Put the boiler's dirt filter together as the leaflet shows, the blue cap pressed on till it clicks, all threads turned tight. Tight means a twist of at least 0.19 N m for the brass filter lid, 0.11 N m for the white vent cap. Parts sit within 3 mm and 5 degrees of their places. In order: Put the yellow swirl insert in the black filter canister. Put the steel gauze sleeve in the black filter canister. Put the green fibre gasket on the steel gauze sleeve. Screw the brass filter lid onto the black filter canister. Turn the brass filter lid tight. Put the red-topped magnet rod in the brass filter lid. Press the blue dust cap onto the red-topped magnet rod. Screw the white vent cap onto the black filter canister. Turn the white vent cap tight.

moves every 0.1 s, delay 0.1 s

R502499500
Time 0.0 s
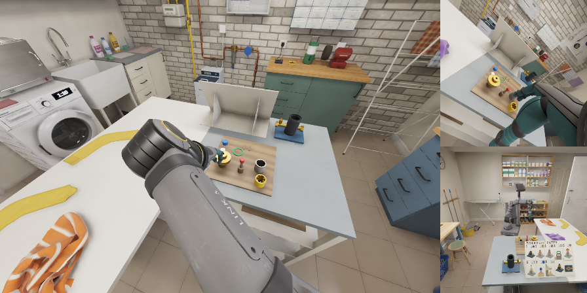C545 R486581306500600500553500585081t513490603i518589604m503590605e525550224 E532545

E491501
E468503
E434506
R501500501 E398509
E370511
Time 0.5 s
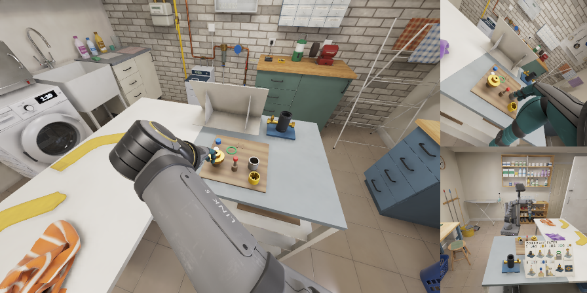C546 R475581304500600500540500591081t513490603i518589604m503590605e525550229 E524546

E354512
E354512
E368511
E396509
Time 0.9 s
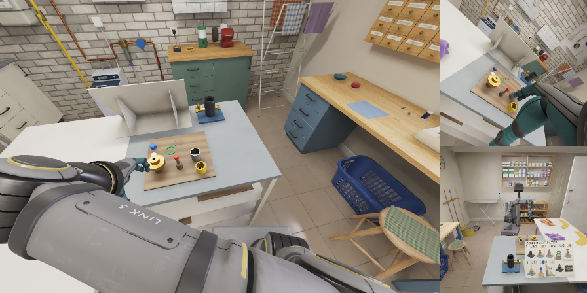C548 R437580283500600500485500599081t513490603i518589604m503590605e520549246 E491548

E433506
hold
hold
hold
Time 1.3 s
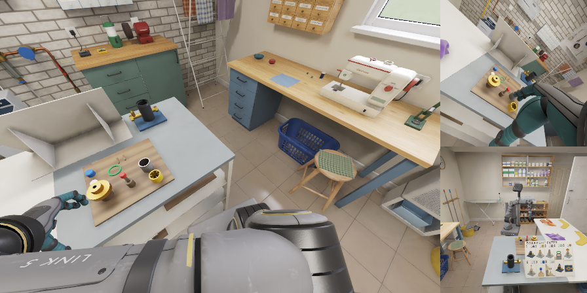C550 R424580264500600500457500590081t513490603i518589604m503590605e514548253 E474550

hold
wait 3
R501496501e500496500
R501489501e500490500
R501481502e500481500
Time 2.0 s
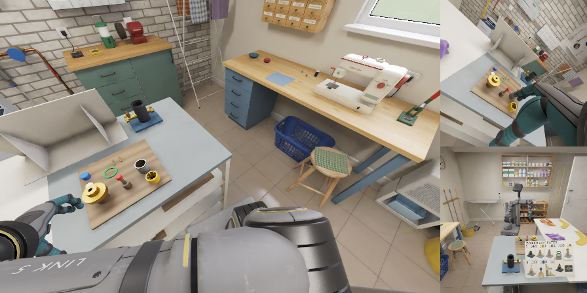C550 R424580263500600500456500590081t513490603i518589604m503590605e514548253 E474550

R501472502e500475500
R500466502e499472501
R500466501e499472501
R500469501e499472500
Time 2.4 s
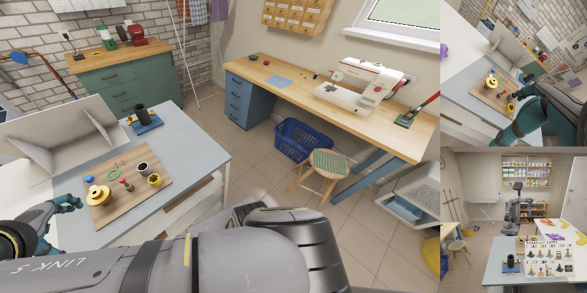C550 R424578263500600500456500590081t513490603i518589604m503590605e514547253 E474550

R501471501e500472500
R501471502e500472500
R501472502e501472500
R501471502e500472500
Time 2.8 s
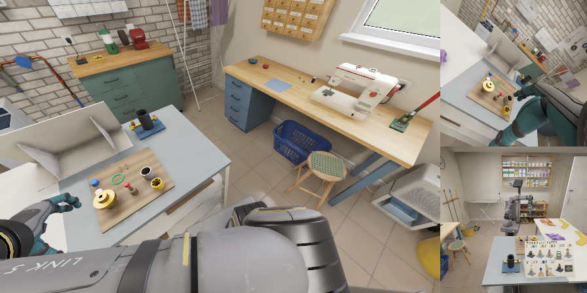C550 R424578263500600500456500590081t513490603i518589604m503590605e514547253 E474550

R501473501e500472500
R501475501e501472500
R500481501e501475499
hold
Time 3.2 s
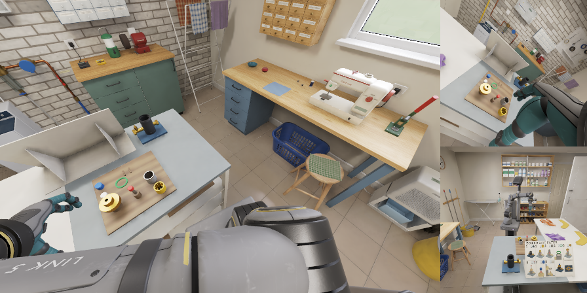C550 R424578263500600500456500590081t513490603i518589604m503590605e514547253 E474550

R500495502
hold
hold
hold
B499498503
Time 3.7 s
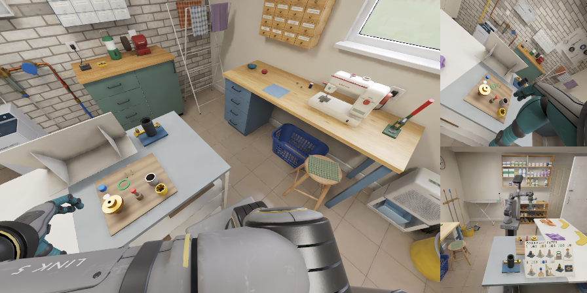C550 R424579263500600500456500590081t513490603i518589604m503590605e514548253 E474550

B497496509
B495493516
B494490523
B492487529
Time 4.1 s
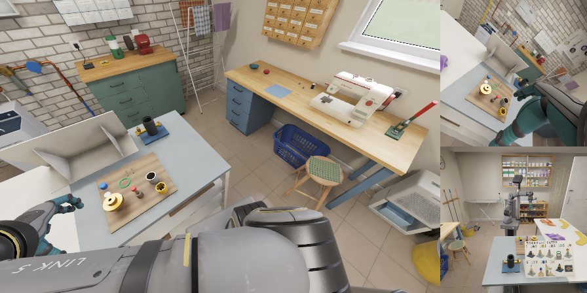C550 R424579263500600500456500590081t513490603i518589604m503590605e515548253 E474550

B491484535
B489481541
B487478547
B485475553
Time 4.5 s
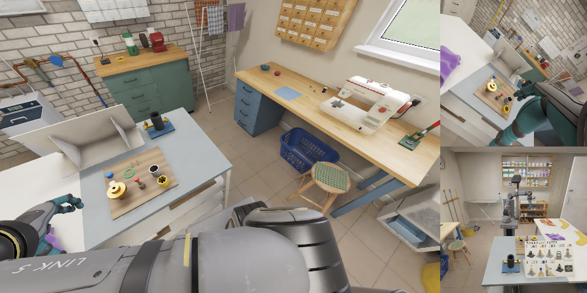C550 R424579263500600500456500590081t513490603i518589604m503590605e516548252 E474550

B484473558
B484471564
B483468568
B481466573
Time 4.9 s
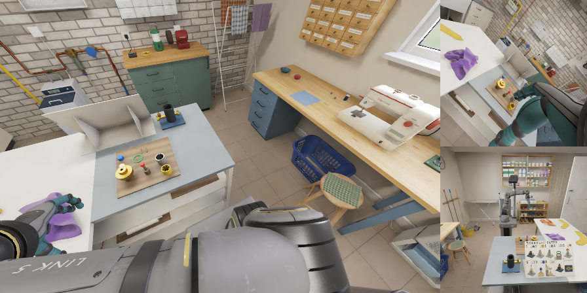C550 R424579263500600500456500590081t513490603i518589604m503590605e516548253 E474550

B480464577
B479463581
B479461583
B478459586
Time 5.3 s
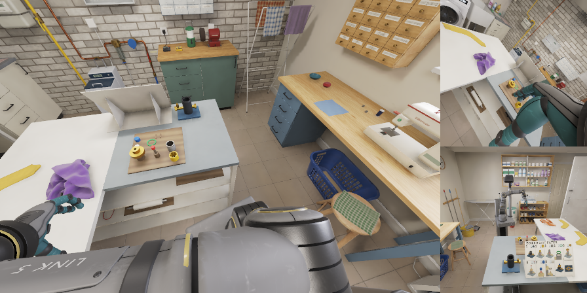C550 R424579263500600500456500590081t513490603i518589604m503590605e517548252 E474550

B478458589
B477457591
B477457592
B477456593
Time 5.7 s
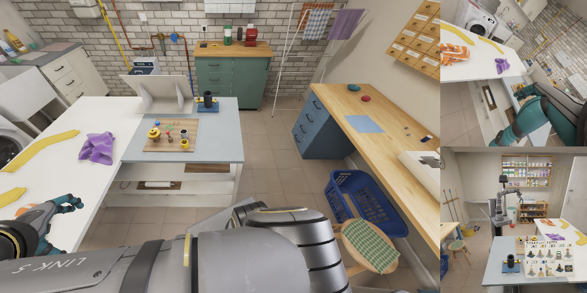C550 R424579263500600500456500590081t513490603i518589604m503590605e517548252 E474550

B477456594
B476456594
B476456594
B477456593
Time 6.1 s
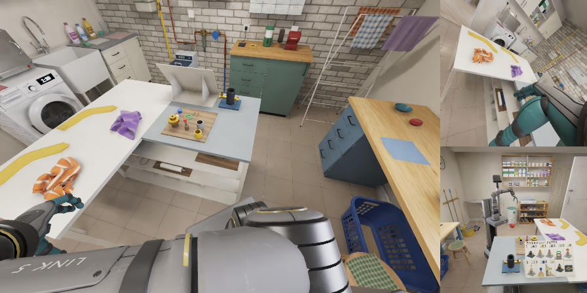C550 R424579263500600500456500590081t513490603i518589604m503590605e517548252 E474550

B478457591
B478458589
B478459587
B478461584
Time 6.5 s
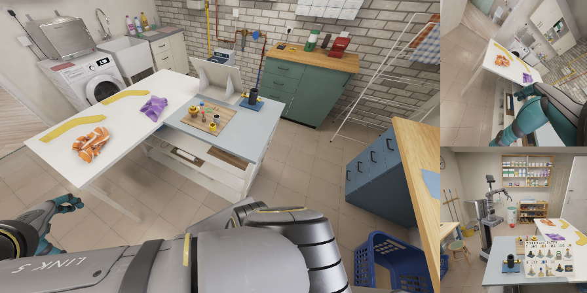C550 R424579264500600500456500590081t513490603i518589604m503590605e517548252 E474550

B479462581
B480464577
B481466573
B482468569
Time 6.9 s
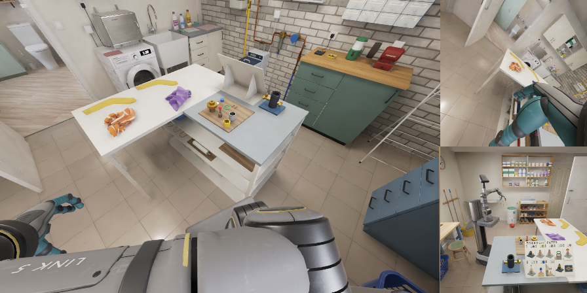C550 R424579263500600500456500590081t513490603i518589604m503590605e516548253 E474550

B483470564
B485472559
B486475554
B487478548
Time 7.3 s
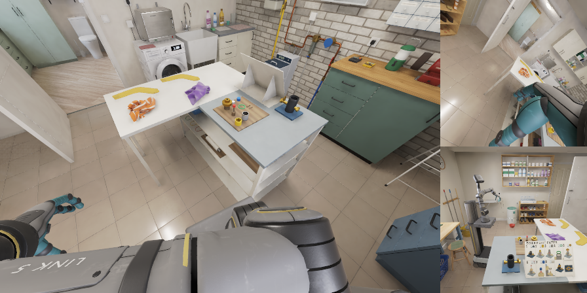C550 R424579263500600500456500590081t513490603i518589604m503590605e515548253 E474550

B488481542
B490484536
B492486530
B494489524
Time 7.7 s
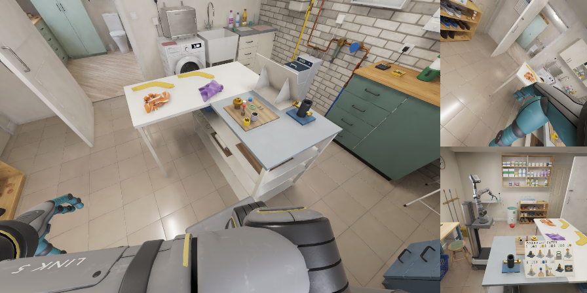C550 R424579263500600500456500590081t513490603i518589604m503590605e514548253 E474550

B496492517
B497496510
hold
hold
